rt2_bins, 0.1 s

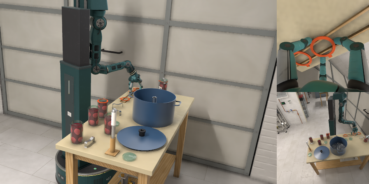R 358 -140 16, 0 0 -100, -73 69 0, 68, tips 0 -42 152, 36 21 153, -37 21 153. Base. Camera -1260 -1636 793, 70 63 -33, 68 -73 7

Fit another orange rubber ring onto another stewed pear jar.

0 128 128 130 128 128 127 140 128 128 128 128 128 128 128 128 128 128 128 128
